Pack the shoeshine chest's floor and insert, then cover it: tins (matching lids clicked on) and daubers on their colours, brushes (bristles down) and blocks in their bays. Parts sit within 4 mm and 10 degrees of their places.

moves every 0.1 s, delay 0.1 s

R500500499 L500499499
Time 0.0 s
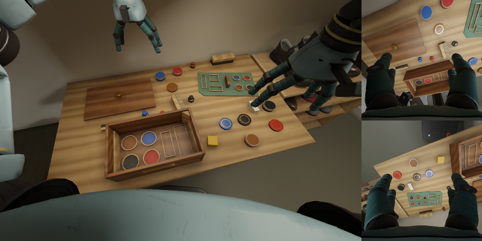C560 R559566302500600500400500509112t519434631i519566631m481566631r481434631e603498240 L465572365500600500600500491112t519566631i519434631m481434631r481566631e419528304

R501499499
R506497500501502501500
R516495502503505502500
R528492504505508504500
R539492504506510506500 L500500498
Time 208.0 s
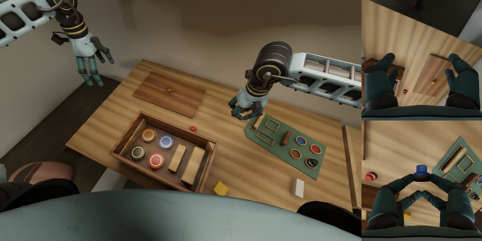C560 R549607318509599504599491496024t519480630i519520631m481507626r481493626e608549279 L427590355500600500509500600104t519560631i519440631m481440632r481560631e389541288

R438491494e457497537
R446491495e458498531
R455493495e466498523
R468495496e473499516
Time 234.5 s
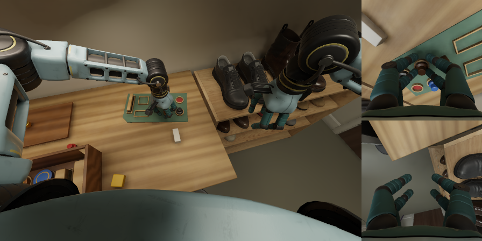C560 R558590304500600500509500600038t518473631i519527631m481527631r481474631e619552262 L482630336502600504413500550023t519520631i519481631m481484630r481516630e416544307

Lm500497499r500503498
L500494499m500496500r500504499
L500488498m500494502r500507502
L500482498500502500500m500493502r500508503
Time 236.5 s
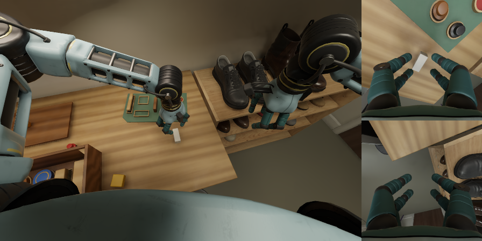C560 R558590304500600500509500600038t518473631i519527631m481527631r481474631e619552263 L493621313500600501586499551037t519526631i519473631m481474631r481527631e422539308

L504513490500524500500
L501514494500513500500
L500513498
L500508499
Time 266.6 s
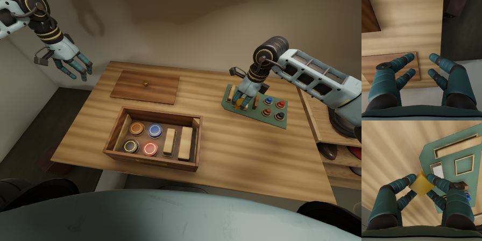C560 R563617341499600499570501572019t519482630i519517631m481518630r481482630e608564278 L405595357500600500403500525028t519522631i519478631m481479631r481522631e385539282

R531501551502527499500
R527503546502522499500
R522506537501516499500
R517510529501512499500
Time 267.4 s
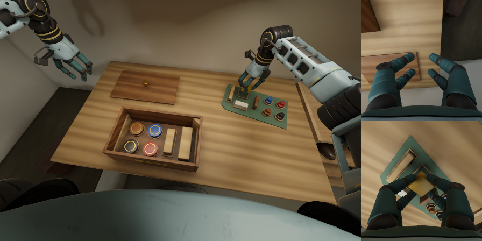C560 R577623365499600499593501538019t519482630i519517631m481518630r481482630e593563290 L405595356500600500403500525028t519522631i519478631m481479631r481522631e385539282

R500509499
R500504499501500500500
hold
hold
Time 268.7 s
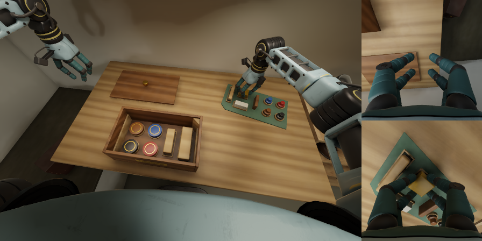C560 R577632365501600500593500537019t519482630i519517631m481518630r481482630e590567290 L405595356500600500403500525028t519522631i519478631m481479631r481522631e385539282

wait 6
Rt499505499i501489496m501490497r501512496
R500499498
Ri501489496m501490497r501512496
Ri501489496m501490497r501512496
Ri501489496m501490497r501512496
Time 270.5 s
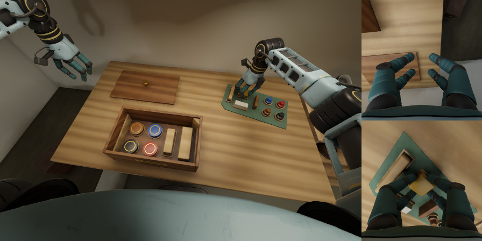C560 R577632365501600500593499537022t519480630i519519631m481520631r481480631e591567290 L405595356500600500403500525028t519522631i519478631m481479631r481522631e385539282

R500493498t500494500i500507500m500506500r500494500
R500486498
R501479499500501500500r500498500
R501475499500503500500i500501500
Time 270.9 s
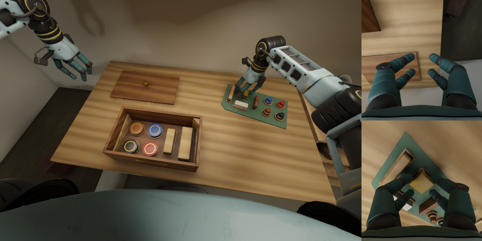C560 R577628365501600500593499536034t519475631i519525631m481525631r481475631e592566290 L405595356500600500403500525028t519522631i519478631m481479631r481522631e385539282

R501478498500512500500
R502485496500523501500
R504490494500537501500
R506493492500549500500
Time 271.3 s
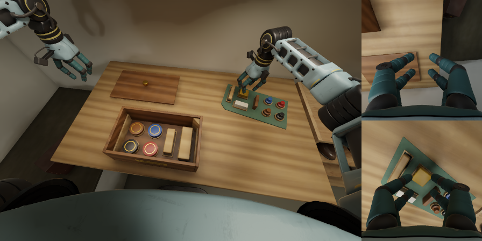C560 R578622364500600500599500513035t519475631i519526631m481525631r481475631e594564289 L405595356500600500403500525028t519522631i519478631m481479631r481522631e385539282

R506495490500556500500
R507496490500559500500
R507497491500560500500
R506498491500561500500
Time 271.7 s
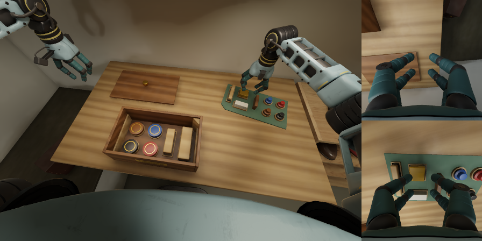C560 R580621362500600500585500447035t519475631i519526631m481526631r481475631e597564286 L405595356500600500403500525028t519522631i519478631m481479631r481522631e385539282

R505498491500561500500
R505498492500561500500
R506498492500561500500
R506499492500561500500
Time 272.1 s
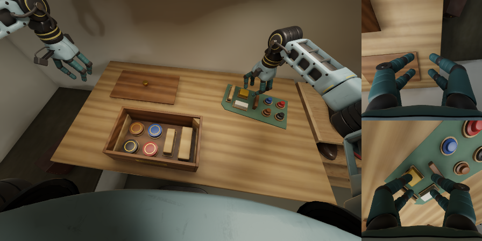C560 R582620359500600500527500404035t519475631i519526631m481526631r481475631e600565284 L405595356500600500403500525028t519522631i519478631m481479631r481522631e385539282

R506499492500561500500
R506499492500561500500
R505499492500560500500
R505499491500560500500
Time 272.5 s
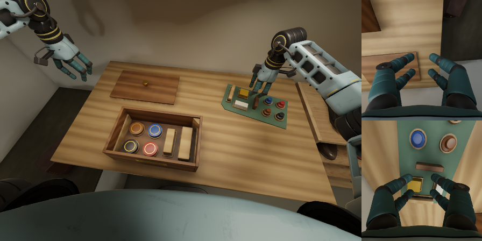C560 R583620357500600500464500407035t519475630i519526631m481526631r481475631e602566283 L405595356500600500403500525028t519522631i519478631m481479631r481522631e385539282

R506499491500561500500
R506499491501561501500
R506500491501561501500
R507500491500560500500
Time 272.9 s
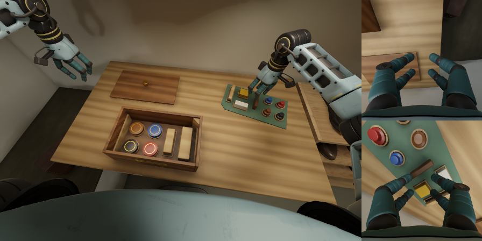C560 R585620354500600501411501455035t519475631i519526631m481526631r481475631e604568280 L405595356500600500403500525028t519522631i519478631m481479631r481522631e385539282

R506502491499556500500
R506503491500551500500
R505506493500541500500
R504507495500531500500
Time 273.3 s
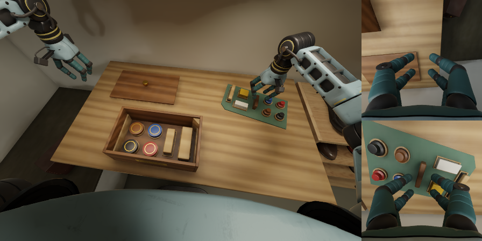C560 R588621351501600500403501525035t519475630i519526631m481526631r481475631e606570277 L405595356500600500403500525028t519522631i519478631m481479631r481522631e385539282

R502510497500518501500
R501511498
R500509498
hold
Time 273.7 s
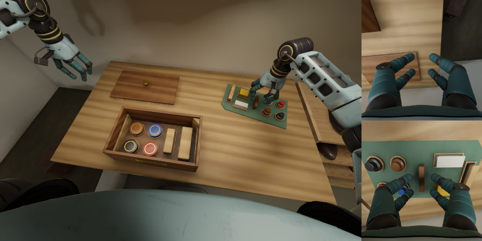C560 R588625351500600500408500540035t519475631i519526631m481526631r481475631e606571276 L405595356500600500403500525028t519522631i519478631m481479631r481522631e385539282

hold
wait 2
R500502499
R500505499
R500510499
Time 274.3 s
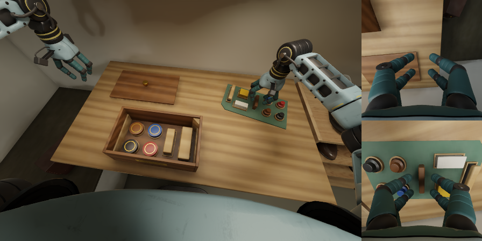C560 R588625351500600500408500540035t519475631i519526631m481526631r481475631e606571276 L405595356500600500403500525028t519522631i519478631m481479631r481522631e385539282

R500513499
R500514499
R500511499
R501507499
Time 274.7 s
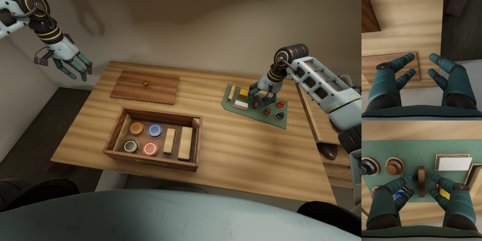C560 R588629351500600500408500540035t519475631i519526631m481526631r481475631e606573276 L405595356500600500403500525028t519522631i519478631m481479631r481522631e385539282

hold
hold
hold
R500499499
hold
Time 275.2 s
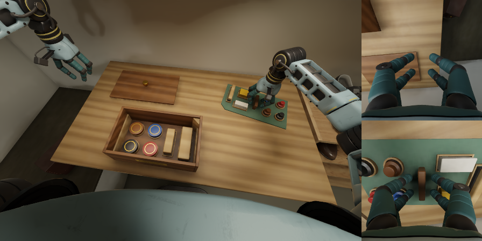C560 R588631351500600500408500540035t519475631i519526631m481526631r481475631e606573276 L405595356500600500403500525028t519522631i519478631m481479631r481522631e385539282

hold
R500500499t500504500i500496500m500496500r500504500
hold
Ri500496500r500504500
Rt500504500i500496500m500496500r500504500
Ri500496500r500504500
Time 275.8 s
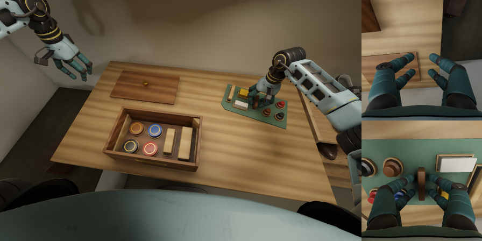C560 R588631351500600500408500540026t519479630i519521631m481521631r481479631e605573276 L405595356500600500403500525028t519522631i519478631m481479631r481522631e385539282

Rt500504500i500496500m500496500r500504500
Rt500504500i500496500m500496500r500504500
Ri500496500r500504500
Rt500504500i500496500m500496500r500504500
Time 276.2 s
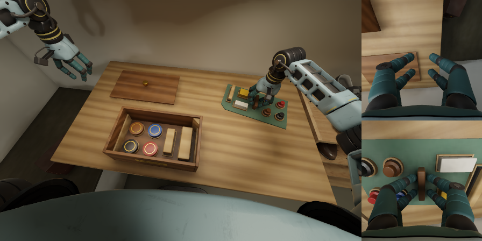C560 R588631351500600500408500540017t519484630i519517631m481517630r481484631e605573276 L405595356500600500403500525028t519522631i519478631m481479631r481522631e385539282

Ri500496500r500504500
Rt500504500i500496500m500496500r500504500
Ri500498500r500504500
R500500499t500499500i500499500m500501500r500501500
R500499499t500505498i500490496m500491497r500509496
R500496499t500511495i500480491m500482492r500518491
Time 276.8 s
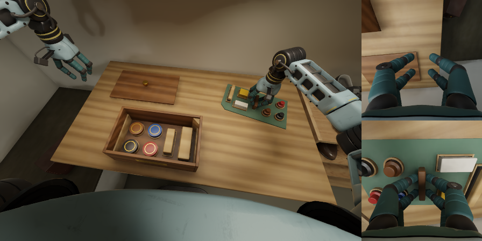C560 R588631351500600500408500540012t519486631i519514631m481515631r481487631e606573276 L405595356500600500403500525028t519522631i519478631m481479631r481522631e385539282

R500490499500499499500t500516493i500475487m500476488r500524487
R500480498500496499500t500515493
R498471498500492500500
R495462497500486500500
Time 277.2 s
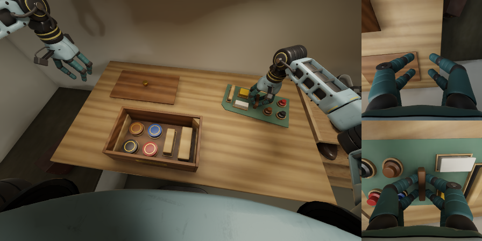C560 R588628350501600500407501537008t519488630i519512631m481513630r481488630e606572276 L405595356500600500403500525028t519522631i519478631m481479631r481522631e385539281

R491458496500481500500
R487459494500477500500
R483463491500476500500
R478469489500474501500
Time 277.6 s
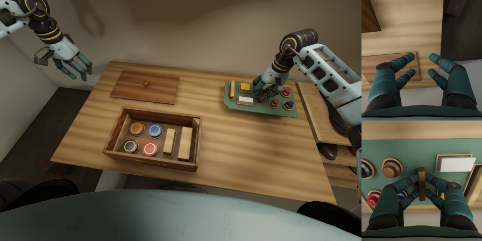C560 R585614349501600500401501515008t519488630i519512631m481513630r481488630e607567276 L405595356500600500403500525028t519522631i519478631m481479631r481522631e385539282

R474473488500473500500
R469478486499471500500
R466481485500469500500
R462485483499465501500
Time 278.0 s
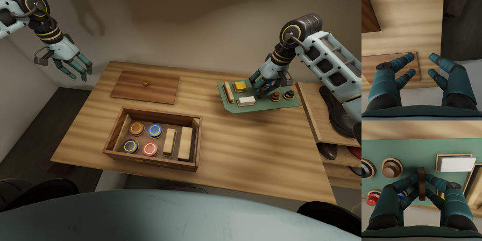C560 R575605346501600500402501482008t519488630i519512631m481513630r481488630e607565277 L405595356500600500403500525028t519522631i519478631m481479631r481522631e385539282

R462489483499464501500
R472493487499473500500
hold
hold
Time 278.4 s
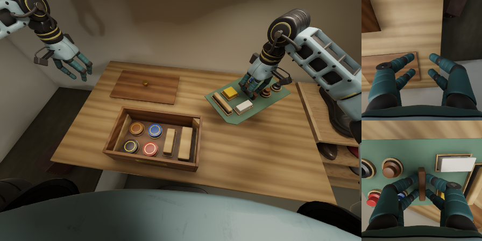C560 R564602341501600500414501449008t519488630i519512631m481513630r481488630e606565279 L405595356500600500403500525028t519522631i519478631m481479631r481522631e385539282

hold
R501499498500500501500
hold
hold
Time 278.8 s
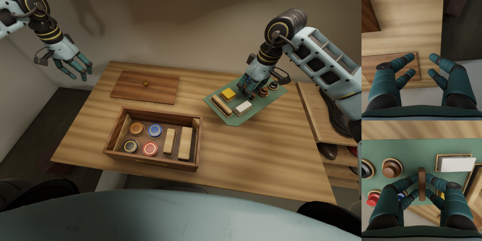C560 R563602341501600500416501446008t519488630i519512631m481513630r481488630e606565279 L405595356500600500403500525028t519522631i519478631m481479631r481522631e385539282

R485497493500485500500
R470496487500470500500e494492508
R458495482500458500500e492488511
R456495480500455500500e490490512
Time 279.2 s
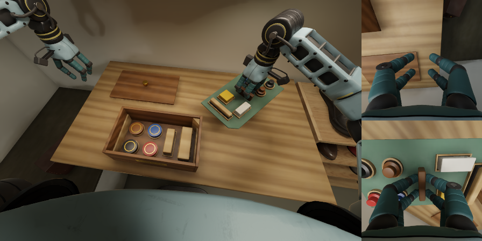C560 R559602339501600500425500434008t519488630i519512631m481513630r481488630e605564280 L405595356500600500403500525028t519522631i519478631m481479631r481522631e385539282

R456495480500455500500e487494513
R456495480500455501500e485493514
R457495481499455501500e483491515
R457495480499455501500e482491515
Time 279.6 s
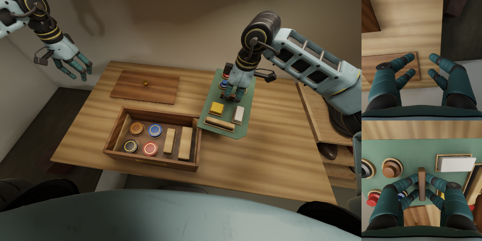C560 R542600332501600501477501403008t519488630i519512631m481513630r481488630e600560286 L405595356500600500403500525028t519522631i519478631m481479631r481522631e385539282

R457495480499455500500
R456495480500456500500
R455495480500456500500
R454495479500455501500e470487517
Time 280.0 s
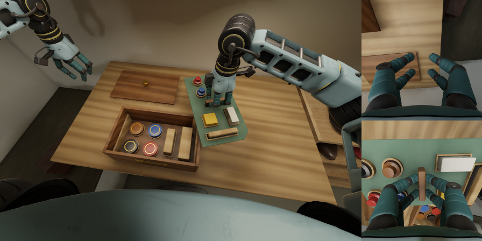C560 R526599325501600500531500405008t519488630i519512631m481513630r481488630e591559292 L405595356500600500403500525028t519522631i519478631m481479631r481522631e385539282

R452495478500455501500t500513494i500476487m500477488r500522489e469487516
R451495477500455501500e463487516
R448495476500457500500
R447496476499459500500
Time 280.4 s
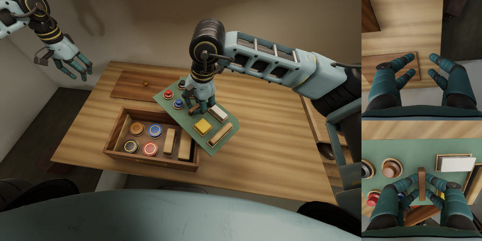C560 R509598318501600500576500435008t519488630i519512631m481513630r481488630e579554297 L405595356500600500403500525028t519522631i519478631m481479631r481522631e385539282

R449499477499464500500
R454502480500469501500
R464506483500477501500
R473510487500483501500
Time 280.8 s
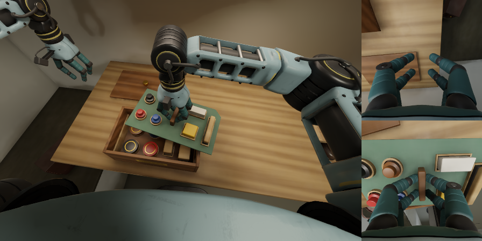C560 R491599311501600500596499473008t519488630i519512631m481513630r481488630e565554300 L405595356500600500403500525028t519522631i519478631m481479631r481522631e386539282

R485512492500490501500
R493511496
R499507498
hold
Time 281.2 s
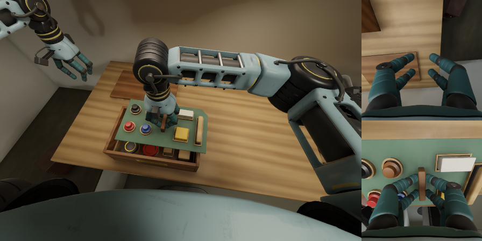C560 R486603309500600500599500485008t519488630i519512631m481513630r481488630e561556300 L405595356500600500403500525028t519522631i519478631m481479631r481522631e386539282

hold
hold
hold
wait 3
R498498497501500498500
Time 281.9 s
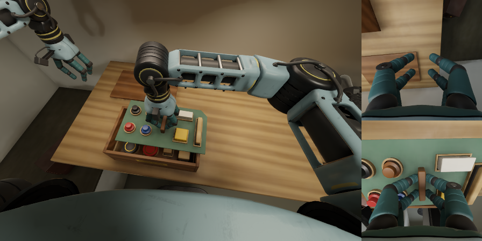C560 R486603309500600500599500484008t519488630i519512631m481513630r481488630e561556300 L405595356500600500403500525028t519522631i519478631m481479631r481522631e386539282

R494497494502500496500
R487496489503500494500i500475486m500476487
R482496485504500492500
R482496485504500492500
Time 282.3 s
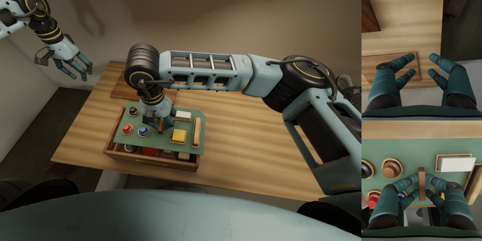C560 R482603306506600503599494484008t519488630i519512631m481513630r481488630e555554300 L405595356500600500403500525028t519522631i519478631m481479631r481522631e386539282

R486497487504500494500e473488498
R492503492503500497500e485491498
R497509496e492493499
R498508499
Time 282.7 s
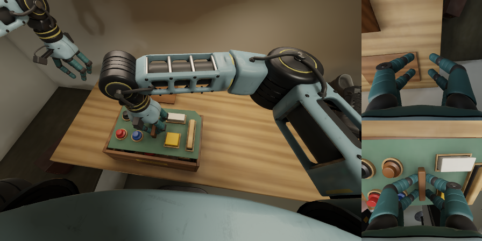C560 R478603303512599507598489484008t519488630i519512631m481513630r481488630e548550300 L405594357500600500403500525028t519522631i519478631m481479631r481522631e386539282

R497504500
R497502499500500502500
R499502499500500503500
R502504498500500504500
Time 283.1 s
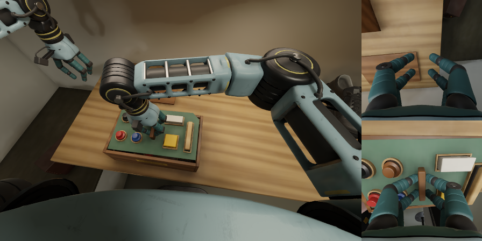C560 R477606303511599507598491484008t519488630i519512631m481513630r481488630e548551300 L405595356500600500403500525028t519522631i519478631m481479631r481522631e386539282

R503504498501500504500
R502503496501500503500
R502501494
R502501495498500501500
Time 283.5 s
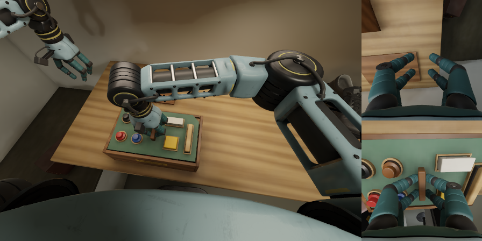C560 R477607303507599507598495484008t519488630i519512631m481513630r481488630e550552300 L405595356500600500403500525028t519522631i519478631m481479631r481522631e386539282

R502501498495500501500
R502502501494500501500
R502503501494500501500
R501503500496500500500
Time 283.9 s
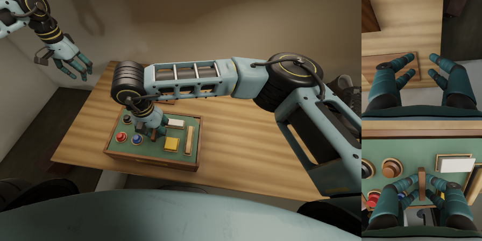C560 R478608303506600501599495484008t519488630i519512631m481513630r481488630e551554300 L405595356500600500403500525028t519522631i519478631m481479631r481522631e386539282

R501502500
hold
R501499500
R501499500
hold
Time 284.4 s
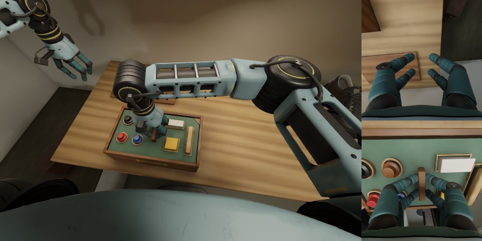C560 R478609303506600499599494484008t519488630i519512631m481513630r481488630e551554300 L405595356500600500403500525028t519522631i519478631m481479631r481522631e386539282

hold
hold
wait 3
R502503499
R502507500
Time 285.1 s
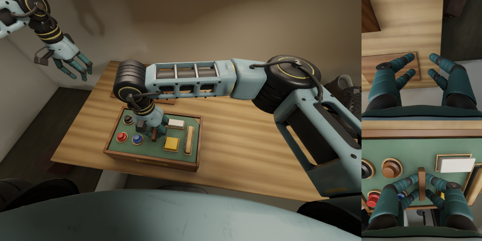C560 R478610303506600499599494484008t519488630i519512631m481513630r481488630e551554300 L405595356500600500403500525028t519522631i519478631m481479631r481522631e386539282

R502513500
R501515500
R501515499
R501513498
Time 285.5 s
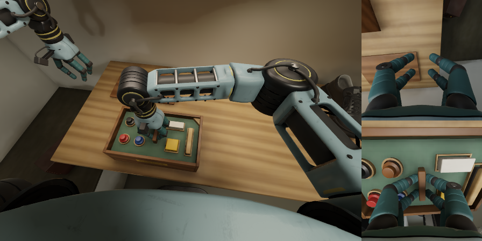C560 R478614304506600499599494484008t519488630i519512631m481513630r481488630e551556300 L405595356500600500403500525028t519522631i519478631m481479631r481522631e386539282

R501510498
R501507499
hold
hold
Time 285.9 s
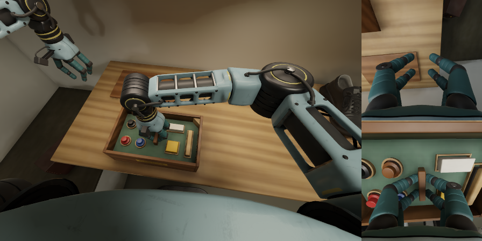C560 R478618304506600499599494484008t519488630i519512631m481513630r481488630e551558300 L405595357500600500403500525028t519522631i519478631m481479631r481522631e386539282

hold
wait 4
R501501499t500506498i500487494m500487494r500511496 L506501501500502500500t500506500i500494500m500493500r500506500
Rt500501500i500501500m500501500r500501500 L512503503500505500500
Rt500498500i500502500m500502500r500498500 L524507508500512500500
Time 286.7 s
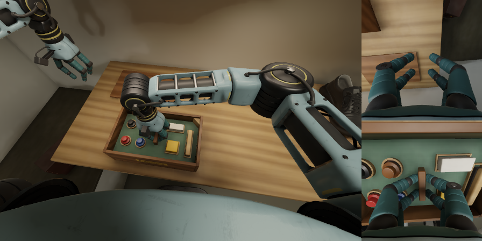C560 R478618304506600499599494484008t519488630i519512631m481513630r481488630e551558300 L405595357500600500403500526030t519523631i519477631m481478631r481523631e386539282

R501500499t500496500i500504500m500504500r500496500 L534511513500519500500r500503500
R501494499t500493500i500506500m500505500r500493500 L546515518500529500500
R501487499t500493501i500506500m500506500r500493500 L553518521500537500500
R501476498t500496501m500504500 L558519522501545500500
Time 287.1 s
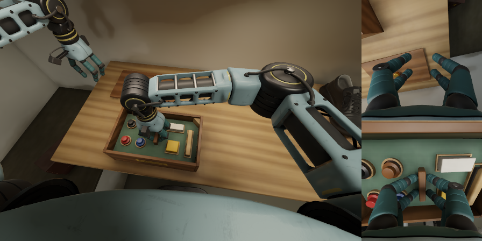C560 R478617304506600499599494484020t519482630i519518631m481518631r481483631e551557300 L418600362500600499413500550039t519528631i519472631m481472631r481528631e394539291

R502468498 L560520522501549500500
R506468498t500499500 L560521522501552500500
R512472498500500501500 L559521522501551500500
R525479497 L556522521501547500500
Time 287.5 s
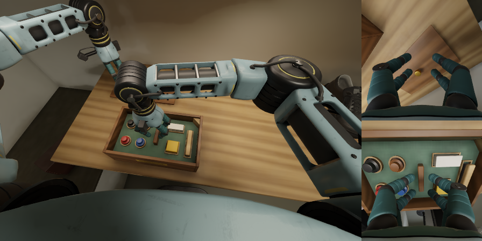C560 R479607303506600500599494484026t519479631i519521631m481521631r481479631e553553300 L438607370500600499456500590040t519528631i519472631m481472631r481528631e408543302

R539482497 L552521519501541500500
R553485495 L545521516501533500500
R562488494500500501500 L536521512501526500500
R567491493 L526521509501518500500
